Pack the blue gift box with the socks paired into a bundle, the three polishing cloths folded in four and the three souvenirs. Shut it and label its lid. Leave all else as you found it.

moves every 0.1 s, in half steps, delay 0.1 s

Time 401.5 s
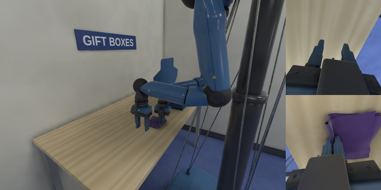C519 R529618446493600503410493542007e608545466 L498599403500600500584500446045e570542368

R501458501e500458500 L500456500e499458501
R501462501e500458500 L500462500e500458500
R500474500e499470499 L501476499e500470500
L500490500
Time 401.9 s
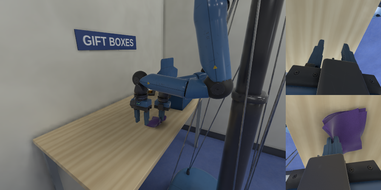C519 R529610446493600503410493542004e608536466 L498590404500600500584500446045e570533368

hold
hold
hold
hold
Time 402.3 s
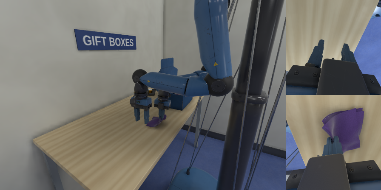C519 R528608446493600503410493542004e608535466 L498589404500600500584500446045e570532368

R499482507500512500500
R496466516499524501500
R493456519497528500500
R493452519497526500500
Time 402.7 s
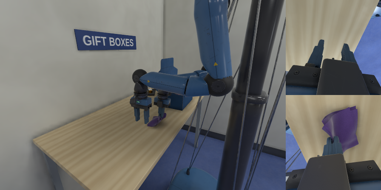C519 R528606447493600503412493548004e608535466 L498589404500600500584500446045e570532368

R493450521500526500500
R495450523500528500500
R498450523499528501500
R505450521499528501500
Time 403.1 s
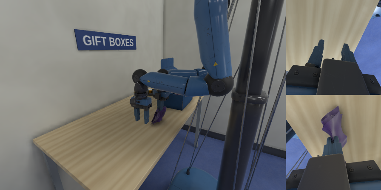C519 R527594452494600503426493567004e609535466 L498589404500600500584500446045e570532368

R510450524499530501500
R513448529497530503500
R518446536499530504500
R521444542497532506500
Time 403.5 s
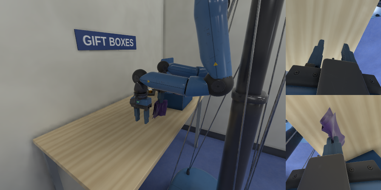C519 R529582458492600503443493582004e611535467 L498589404500600500584500446045e570532368

R522444546497532506500
R525444549499532504500
R525446549499532504500
R525448549497530506500
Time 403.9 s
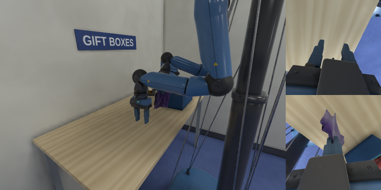C519 R533571466489599503462493592004e617535467 L498589404500600500584500446045e570532368

R522452546497530506500
R521458542499532504500
R518464536499532507500
R512472528500530508500
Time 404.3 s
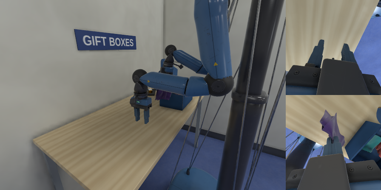C519 R539559478485599504488494599004e619534465 L498589404500600500584500446045e570532368

R507484515500518506500
hold
hold
L500500500
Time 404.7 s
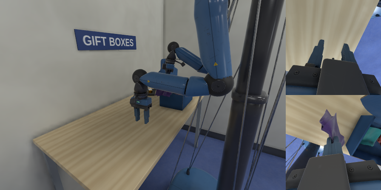C519 R541555482481598506502495600004e621534464 L498589404500600500584500446045e570532368

hold
hold
hold
hold
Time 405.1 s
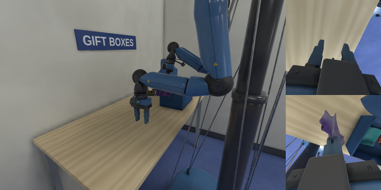C519 R541555481482598506502494600004e621534464 L498589404500600500584500446045e570532368

hold
hold
hold
R510500521496516502500
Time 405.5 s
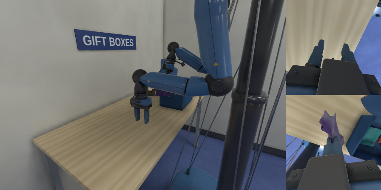C519 R541555481482598506502494600004e621534464 L498589404500600500584500446045e570532368

R522500540494532503500
R531500552496538504500
R533498556494536506500
R533500559494536506500
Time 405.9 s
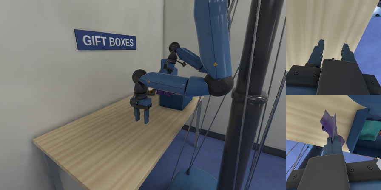C519 R545555489481598506521498598004e624534462 L498589404500600500584500446045e570532368

R533500561496538504500
R534500563496538504500 L500500500
R534498563496534504500
R538500567500522500500
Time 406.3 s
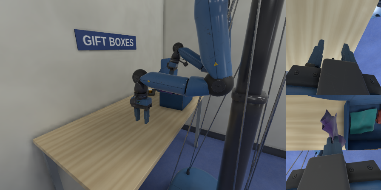C519 R551555500479597507544503590003e624533457 L498589404500600500584500446045e570532368

R543502574507508496500
R546502577508502494500
R544504575508500494500
R538506561508500494500
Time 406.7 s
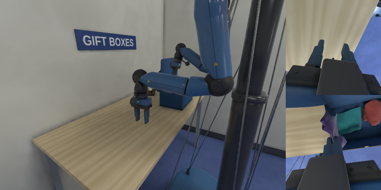C519 R562556518480597511556502583003e619534456 L498589404500600500584500446045e570532368

R528508546508500494500
R513514527500500494500
R503522511489500497500
R497532506486500500500
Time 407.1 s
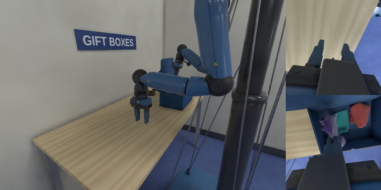C519 R568558528484598514556497583003e616534458 L498589404500600500584500446045e570532368

R494542506486498500500
R493548504484498499500
R492548503484500499500
R492544503483500500500
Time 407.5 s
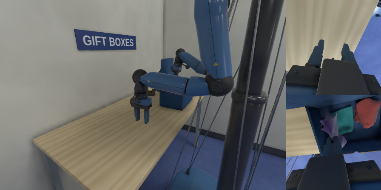C519 R567567529484599502555507583003e613535462 L498589404500600500584500446045e570532368

R493540502483498500500
R493532496483498503500
R490526490482498508500
R487524488482500510500
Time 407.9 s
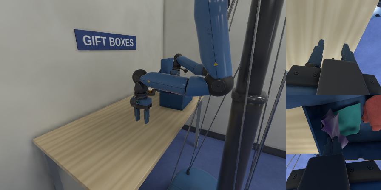C519 R565576529483598489554518582003e611535466 L498589404500600500584500446045e570532368

R485522483482500510500
R487520479482500510500
R485520478480498509500
R484518479480498509500
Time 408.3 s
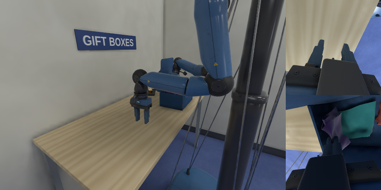C519 R562581526477595477552532579003e610535468 L498589404500600500584500446045e570532368

R484514479482500510500
R487510482482500510500
R490508485483498509500
R494504492489498506500
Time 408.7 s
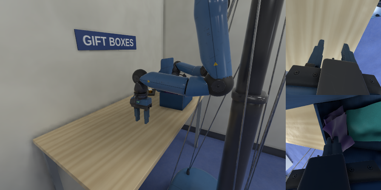C519 R559585521469587462548548573003e609535470 L498589404500600500584500446045e570532368

R499500499496500502500
hold
R501500499
hold
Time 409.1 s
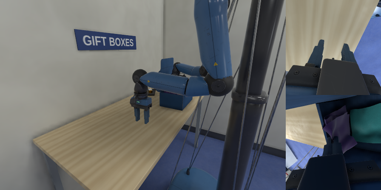C519 R558585520468585458546553571003e608535472 L498589404500600500584500446045e570532368

hold
hold
hold
hold
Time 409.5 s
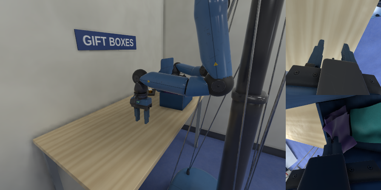C519 R558585520468585458546553571003e608535471 L498589404500600500584500446045e570532368

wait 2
R500508503
R500518503499500499500
R502520504
R503518506499498499500
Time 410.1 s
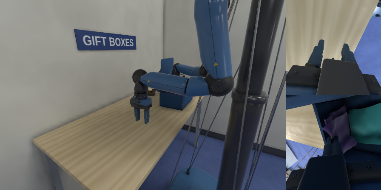C519 R558588520468585457547553571003e608535472 L498589404500600500584500446045e570532368

R509516514
R515512522499500499500
R518508531500500497500
R521510533500500497500
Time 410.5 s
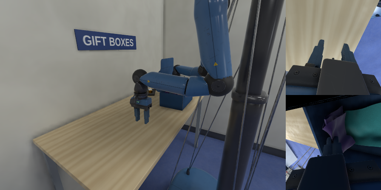C519 R560591524469585456547553570003e607534475 L498589404500600500584500446045e570532368

R522514535
R521520533
R519524532
R521528531
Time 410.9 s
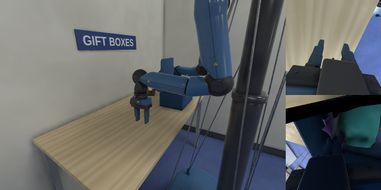C519 R564594531470585456547553570003e606534481 L498589404500600500584500446045e570532368

R519530529
R518532528
R516532526
R515534525
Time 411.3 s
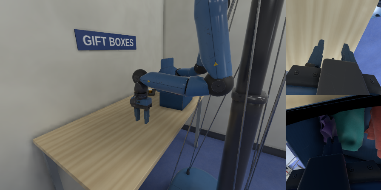C519 R569602538470585456547553570003e605532488 L498589404500600500584500446045e570532368

R513532521
R512530517
R509526514
R507522510
